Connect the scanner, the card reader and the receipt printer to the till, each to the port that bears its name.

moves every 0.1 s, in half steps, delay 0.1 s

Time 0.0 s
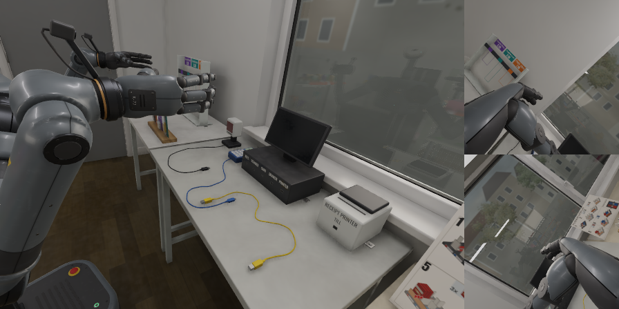C526 R476516367521494598598506479096t517487622i529606624m506607625r482607621e403598315 L404523509595508468468506405096t517513622i529394624m506393625r482393621e298594496

hold
Rm500498500
Rm500481499r501490501
Rm500456486r504458495
Ri500499500m500444464r505437468
Rm500458457r504448448
Rm500481468r501476454
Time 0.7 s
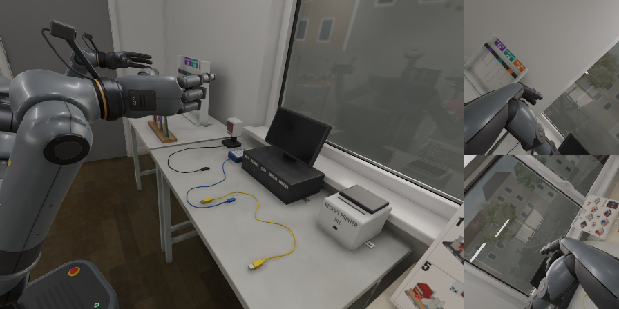C526 R476516367521494598598506480076t517487622i529605624m506554601r487552604e403598315 L404523509595508468468506405096t517513622i529394624m506393625r482393621e298594496

Rr500496476
Rm500498494r500500492
Rm500500496
B501500497
B503500489
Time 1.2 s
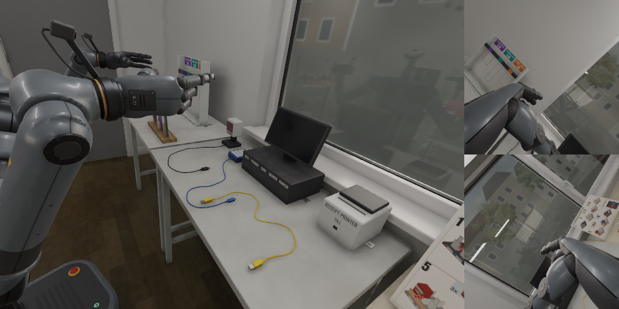C526 R476516367521494598598506480071t517487622i529605624m506544576r487540567e403598315 L404523509595508468468506405096t517513622i529394624m506393625r482393621e298594496

B506500477
R502500499 B509500464
L504500498 B512499453
R501502497 L504500498 B514499444
L504500498 B516499437
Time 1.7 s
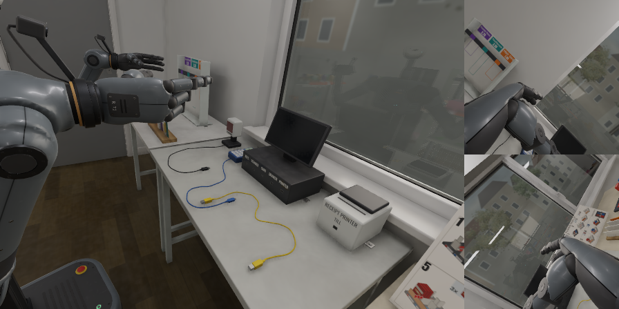C526 R475516353532494595595506468071t517487622i529605624m506544575r487540567e398598311 L421523502590508458457506410096t517513622i529394623m506393625r482393621e311594502

R499500498 B518499432
B519499426
B520498422
B521498420
B521498420
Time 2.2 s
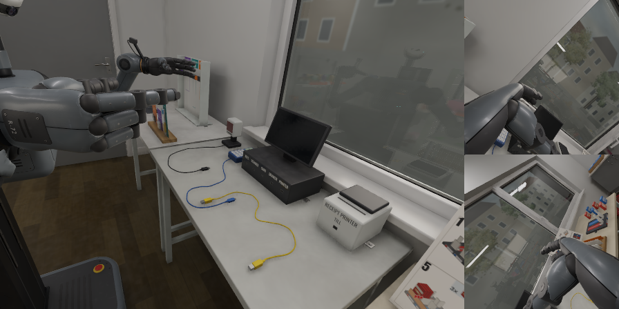C526 R468516322556494583583506444071t517487622i529605624m506544575r487540567e382598303 L455523481576508435435506425096t517513622i529394623m506393625r482393621e348594509

B520498423
B519498426
B518498431
B516499439
B514499447
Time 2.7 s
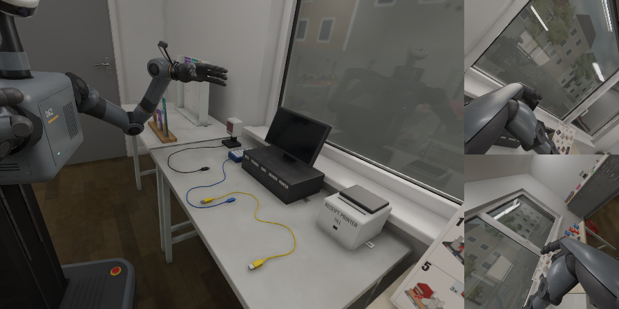C526 R452516294577494564564506423071t517487622i529605624m506544575r487540567e364598299 L484523450555508417416506446096t517513622i529394623m506393625r482393621e390594506

B512499455
B509499464
R501500502 B506499475
L497500504 B503499487
R501498502 B503499500
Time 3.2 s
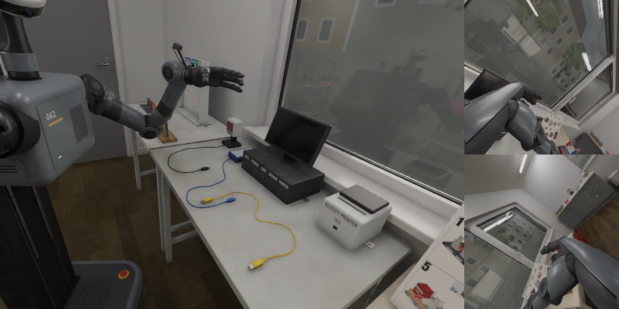C526 R442516282585494553553506415071t517487622i529605624m506544575r487540567e354598299 L494523432543508410410505458096t517513622i529394623m506393625r482393621e411594500

B507500514
L501500502 B513500531
R506502504 L504502505 B520500548
R509502505 B525501561
B530502571
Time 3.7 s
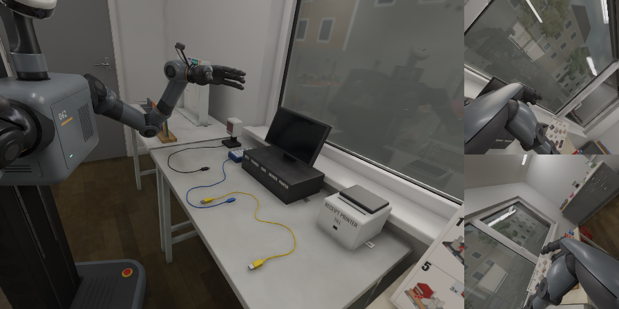C526 R458516291580494560560506420071t517487622i529605624m506544575r487540567e365598299 L497523445551508414414506450096t517513622i529394623m506393625r482393621e410594504

R502498504 B532502577
R502498504 L500500504 B532502577
B531502574
B529502569
B525502558
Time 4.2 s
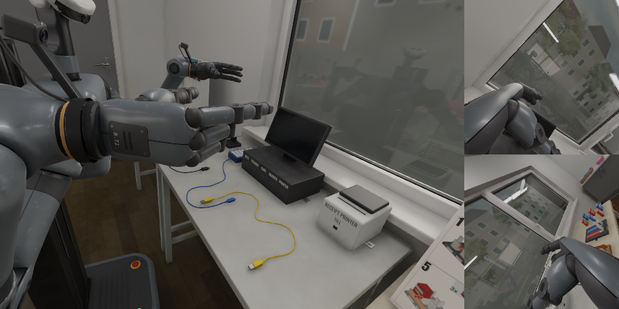C526 R501516325562494579579506439071t517487622i529605624m506544575r487540567e408598308 L497523484571508430430505429096t517513622i529394623m506393625r482393621e398594518

L499500498 B519501545
B512501528
R493500494 L497498495 B505501511
R492500493 L498496492
hold
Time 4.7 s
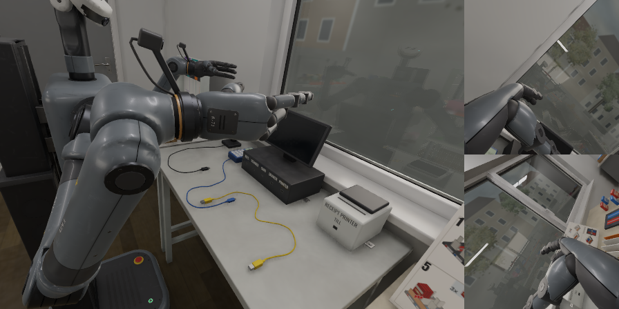C526 R516516344552494585586506449071t517487622i529605624m506544575r487540567e429598318 L494523501579508439439505421096t517513622i529394623m506393625r482393621e390594524

hold
R503500501
hold
hold
hold
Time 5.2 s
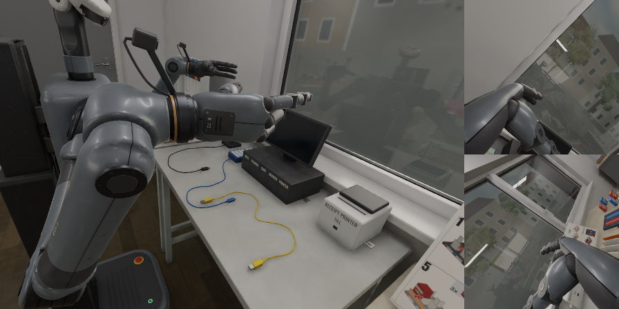C526 R515516342552494585585506448071t517487622i529605624m506544575r487540567e429598317 L495523500579508439438505422096t517513622i529394623m506393625r482393621e391594524

R495510513514488507500t500505502i499490502 B500500500
R490522531528474513500t500511502i498484500
R488530544538462520500i499485498
R485536552544454523500t500510500i499489492
R482540555543448526500t500509496i499489486
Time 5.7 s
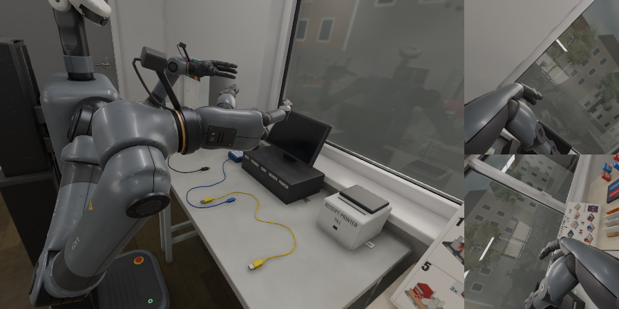C526 R512521349535480591592525470052t517497624i527588623m506544575r487540567e429602321 L495523500579508439438505422096t517513622i529394623m506393625r482393621e391594524

R482540560540444528500t500511491i499489487
R481540562534440530500t500512485i499489492
R481540562528438531500t500511487i500497497
R480540565521436530500t500510492i500496500
R481542567515434531500t500502501i500496499m500500499r500500499
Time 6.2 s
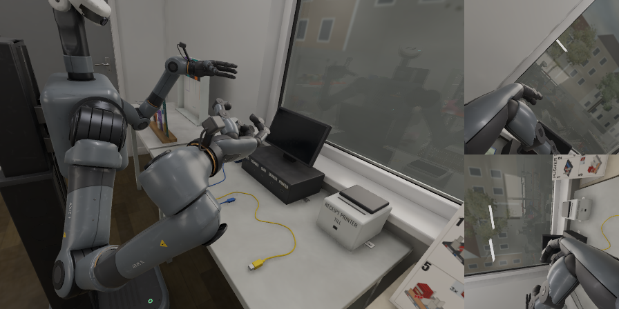C526 R505531366495453588580551531028t517515609i526574609m506544575r487540567e431609330 L494523500579508439438506422096t517513622i529394623m506393625r482393621e391594524

R480542569506434531500t501511499i499485495m500500497r500500497
R479542572498432528500t500503499i500499500m500499500r500501500
R477542573488432526500t501511495i500494498m500500499r500500499
R477540573480434523500t500498499i501507503m500500501r500500502
R476540576469436519500r500500501
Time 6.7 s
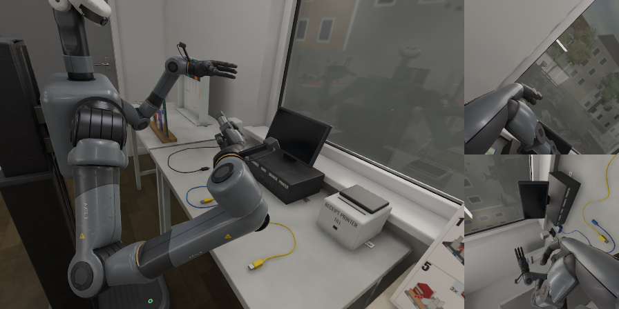C526 R498542385458446573531567567013t518526607i526565607m506544574r487540566e439609331 L494523500579508439438506422096t517513622i529394623m506393625r482393621e391594524

R475540578462438514500m500500501r500500501
R475540578452444507500
R473538579445452500500i500501500e588416467
R472536580439458493500e591386459
R471536578439466487500e592374474
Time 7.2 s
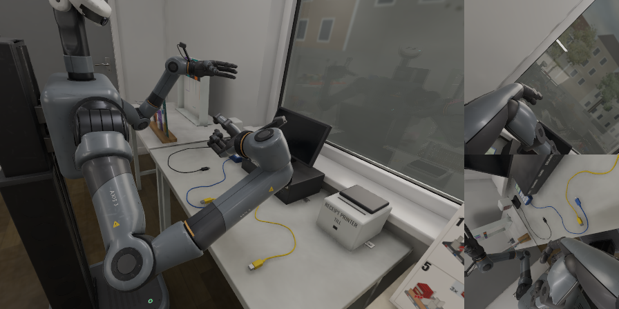C526 R490553405426470561495592539020t518521607i526571609m506544575r487540567e461595325 L495523500579508439438505421096t517513622i529394623m506393625r482393621e391594524

R471536578434476478500
R471534578433486472500
R470532576434494465500
R468532573438502459500
R469530570445510453500e570422573
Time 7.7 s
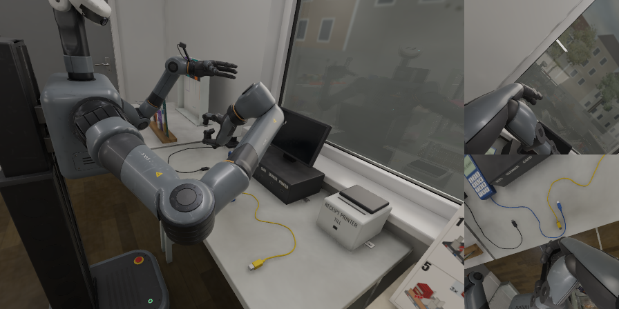C526 R482565425416523549514597480020t518521607i526572609m506544575r487540567e485565328 L495523500579508439438505421096t517513622i529394623m506393625r482393621e391594524

R468528568450514451500e566436593
R466526567454520449500e560434602
R464528568456524445500e551420615
R466532563464528442500e535410625
R468534559469532439500e520406630
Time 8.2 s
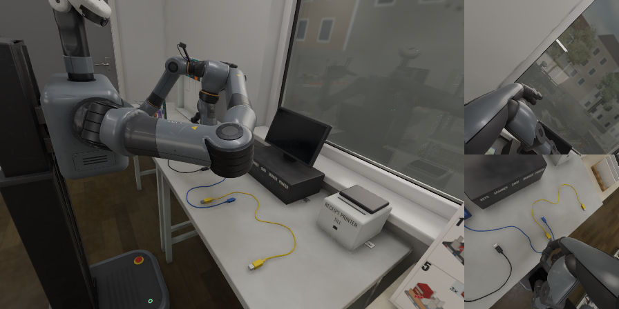C526 R474575442448576538546563437020t518521607i526572609m506544575r487540567e501546354 L495523500579508439438505421096t517513622i529394623m506393625r482393621e391594524

R470540554473534440500e502406639
R475546550480536439500e481410646
R479550543484538439500e461416647
R485556538489538439500e442426647
R491568533494534445500e433448634
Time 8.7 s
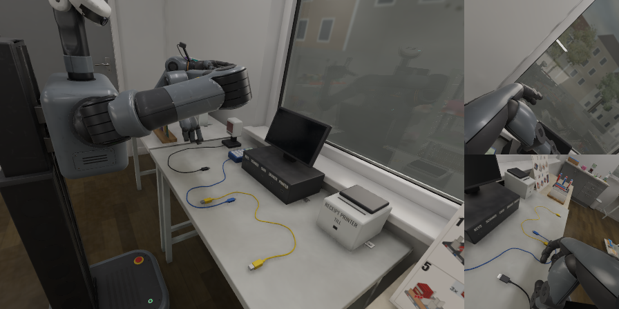C526 R470587456510596527544520412020t518521607i526572609m506544575r487540567e500522391 L495523500579508439438505422096t517513622i529394623m506393625r482393621e391594524

R499576529497526457500e434476613
R506576522500516476500e450496581
R511568515e477514544
R509542505e496516515
Re503510501
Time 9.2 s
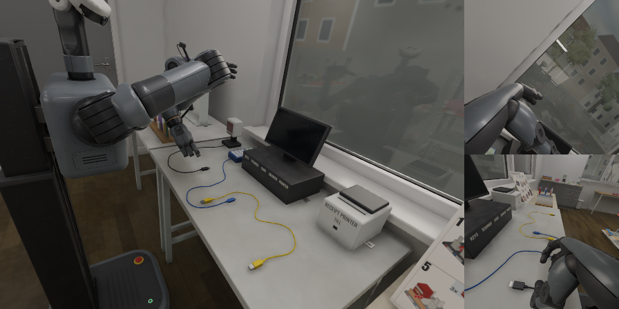C526 R472606462539590521532508406020t518521607i526572609m506544575r487540567e485516418 L494523500579508439438505422096t517513622i529394623m506393625r482393621e391594523

R500500500500498500500
hold
R501500502500500500500
R508512507
R518528516
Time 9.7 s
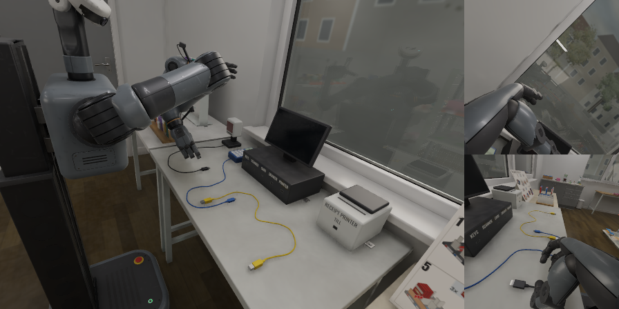C526 R472606462539590521533508406020t518521607i526572609m506544575r487540567e486518418 L494523500579508439438506422096t517513622i529394623m506393625r482393621e391594524

R524540522500502500500
R526546527
R526546527
R524542522
R516534515
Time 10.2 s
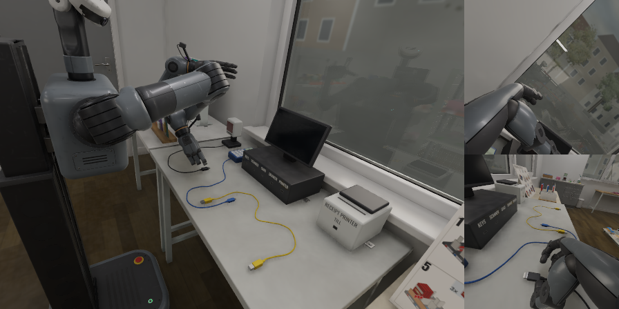C526 R479618468539590520532507406020t518521607i526572609m506544575r487540567e485525422 L495523500579508439438505422096t517513622i529394623m506393625r482393621e391594524

R510526506
R504514503
hold
R500500500500502500500
hold
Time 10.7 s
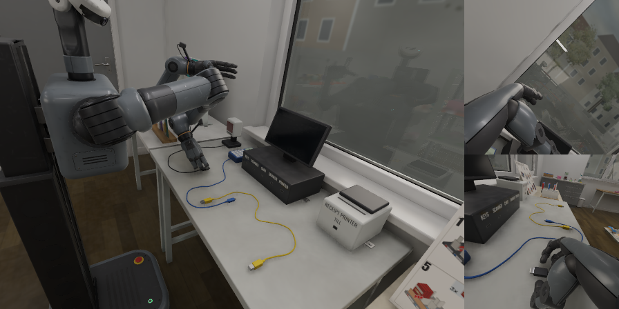C526 R481622470539590520532507406020t518521607i526572609m506544575r487540567e485529424 L494523500579508439438506422096t517513622i529394623m506393625r482393621e391594524

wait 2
R499502498
R498504496501498502500
R500506496
R500506496502498499500
R500506496
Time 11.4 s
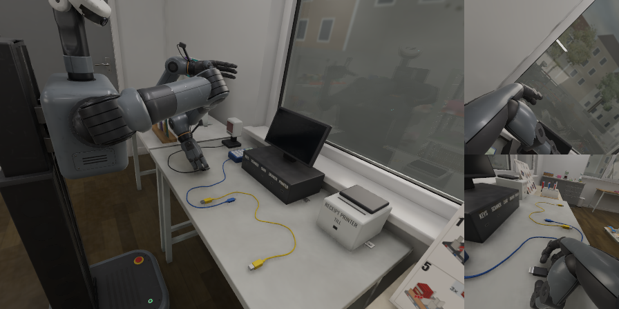C526 R481623469538590521532508406020t518521607i526572609m506544575r487540567e485529423 L494523500579508439438506422096t517513622i529394623m506393625r482393621e391594524

R500508496500498500500
R502508495
R502508495
R502508495
R500510496
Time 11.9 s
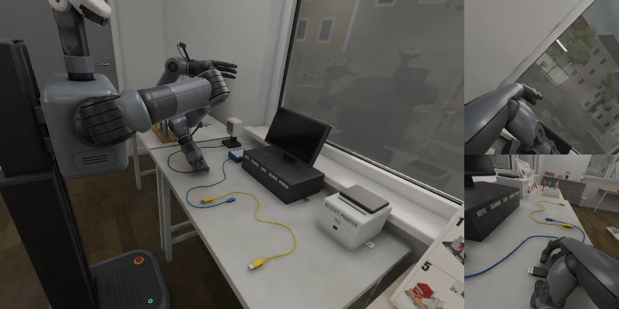C526 R481625468538590521533508406020t518521607i526572609m506544575r487540567e486530423 L494523500579508439438506422096t517513622i529394623m506393625r482393621e391594524

R500510496
R500510496
R502508495
R500498500
R499498503t499500500
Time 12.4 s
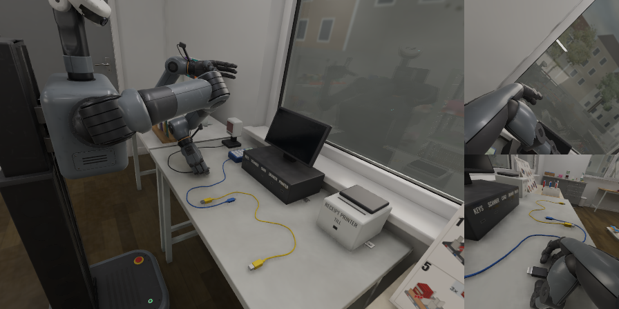C526 R481627467539590522533508406020t518521607i526570608m506544575r487540567e486531423 L494523500579508439438506422096t517513622i529394623m506393625r482393621e391594524

Ri500502501
Ri500501500
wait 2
Rt500504500i499496500
Rt500505500
Ri499495500
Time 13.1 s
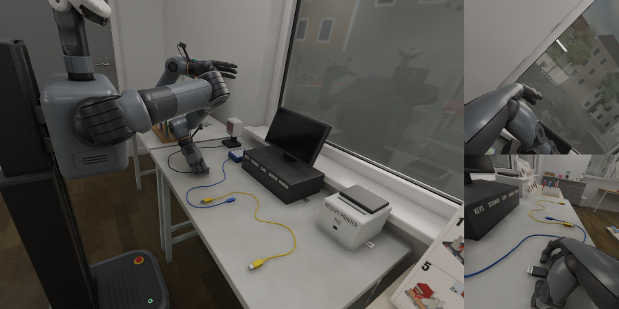C526 R481627468539590521533508406018t517523607i526570609m506544575r487540567e486531423 L494523500579508439438506422096t517513622i529394623m506393625r482393621e391594524

Ri499495500
Ri499495500
Rt500501500i499495500
Rt500502500i499495500
Rt500503500i499495500
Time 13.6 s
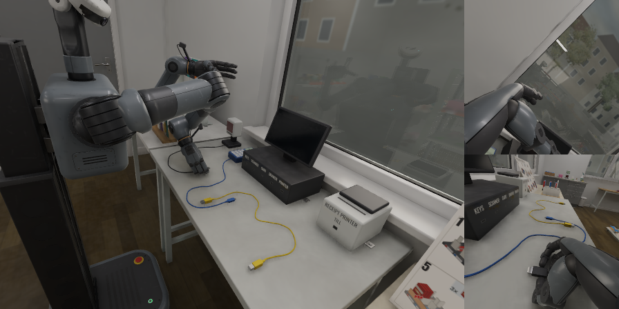C526 R481627468538590521533508406010t517527607i525562609m506544575r487540567e486531423 L494523500579508439438506422096t517513622i529394623m506393625r482393621e391594524

Rt500504500i499495500
Rt500504500i500495500
Rt501504499i500496498r500500499
R500502500t501511495i499489493m500500497r500500497
R500504500t503517491i499484488
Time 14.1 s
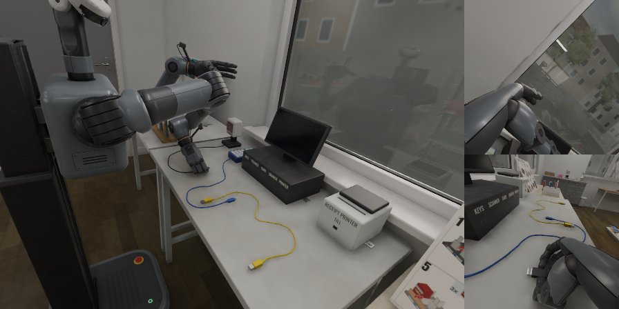C526 R481627468538590522533508406005t517529608i525558609m506544575r487540566e486531423 L494523500579508439438506422096t517513622i529394623m506393625r482393621e391594524

Rt502514494i499487491m500500497r500500497
Rt503516493i499485490m500500497r500500497
Rt503518492i499484489m500500497r500500497
Rt503519491i499482487m500500497r500500497
Rm500500497r500500497
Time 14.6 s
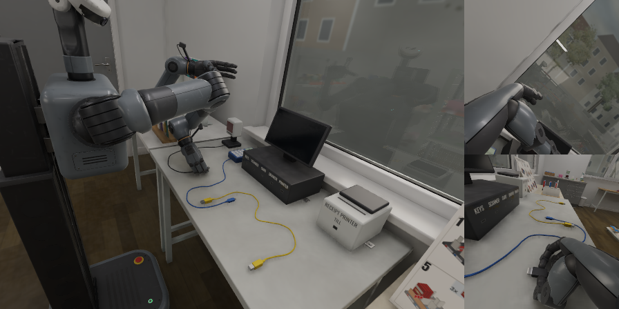C526 R481627468539590522533508406004t517530607i525558609m506544569r487540561e486531423 L494523500579508439438506422096t517513622i529394623m506393625r482393621e391594524

Rm500500497
Rm500500497r500501497
hold
Rm500500497
Rm500501498r500501499
hold
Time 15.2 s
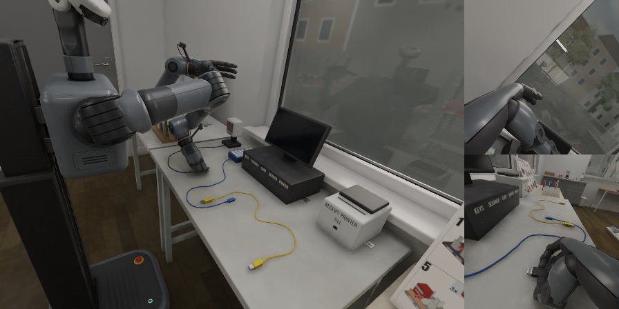C526 R481627468538590521533508406004t517530607i525558609m506544564r487541557e486531423 L494523500579508439438506422096t517513622i529394623m506393625r482393621e391594524

hold
hold
R505478496
R513454490
R537438471497502499500t503517492i499484489r500501500
R560442449t502513495i499487492m500500499r500501499
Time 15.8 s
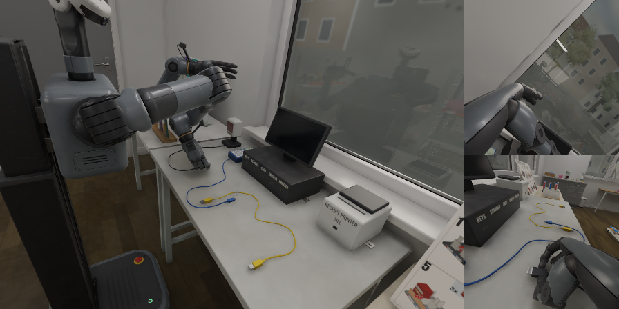C526 R483621466538590521533508406005t517530607i525558609m506545563r486542556e487528421 L494523500579508439438505422096t517513622i529394623m506393625r482393621e391594524

R577460434497500499500t501508497i499491495
R588482429497500499500t501507497i499492495
R592500432
R587512441497502499500t502507497
R572522466496502500500r500500501
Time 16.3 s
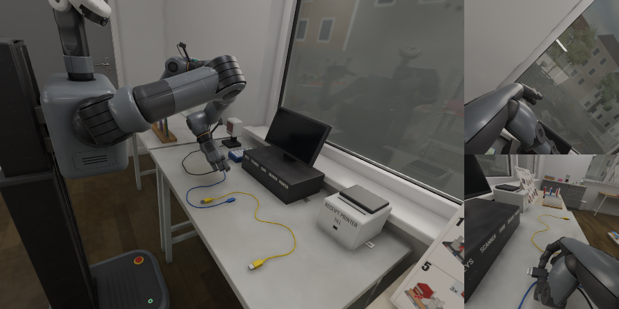C526 R505614449539590519533506406005t517530607i525558609m506545563r486543556e495518401 L495523500579508439438506422096t517513622i529394623m506393625r482393621e391594524

R555526494
R529518506t502508497i499491494m500500501
R509506505499500498500t501507497i499492494
Ri499492495
hold
